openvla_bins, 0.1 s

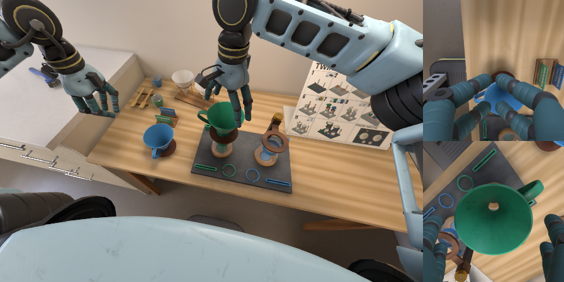R 43 -99 413, 0 54 84, -63 -65 42, 112, tips 19 -66 132, 19 66 132, -19 66 132, -19 -66 132. L -309 -91 437, 0 54 84, 21 -82 53, 3, tips 19 10 131, 19 -10 131, -19 -11 131, -19 10 131. Base. Head 12 57. Camera 1341, 0 -54 -84

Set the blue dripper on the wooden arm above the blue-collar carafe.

128 128 128 128 128 128 254 128 128 128 128 128 128 128 128 128 128 128 128 128 128 128 128 128 128 7 128 128 128 128 128 128 128 128 128 128 128 128 128 128 128 128 128
